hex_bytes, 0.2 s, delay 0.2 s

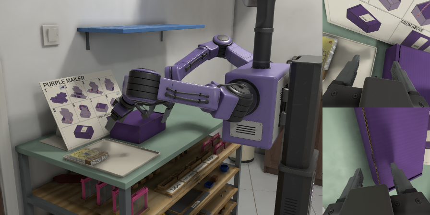R -15 444 1476, -32 93 19, -80 -37 46, 65. L -191 440 1351, -46 79 41, 49 -16 86, 74. Base. Camera 536, 0 27 96, 100 0 0

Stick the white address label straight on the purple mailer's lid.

5FB92B71D81D9228738D08AA97976E89C5EA84BB37800800800
